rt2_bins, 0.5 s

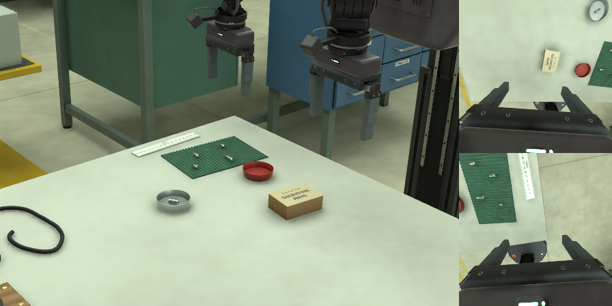R 489 -150 105, 0 0 -100, 0 -100 0, 110. L 569 269 181, 0 0 -100, 0 -100 0, 110. Camera 1421 1093 670, -54 -72 -43, -80 59 2

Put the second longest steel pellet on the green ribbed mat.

0 128 128 93 128 128 128 0 128 128 94 128 128 128 0
